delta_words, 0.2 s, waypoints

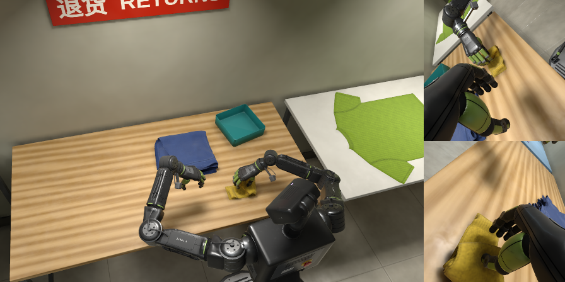R 284 1618 1065, -7 100 -1, -97 -7 -25, 39, tips 15 20 124, 21 74 126, 4 74 125, -13 74 122, -28 76 109. L 22 1480 956, 1 100 1, -96 1 -27, 59, tips 15 -10 125, 21 -84 125, 4 -84 125, -13 -85 121, -28 -87 110. Base. Camera 1673, 6 77 64, 100 -8 0

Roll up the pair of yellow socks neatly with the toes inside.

R right 10 up 3 away 4 tipnear 1 cw 1 tipleft 3 open 1t500500500i500500500m500500500r500501500l500500500 L left 16 up 9 near 17 ccw 3 tipright 1 open 1t500500500i500501500m500501500r500500500l500501500 B500500500
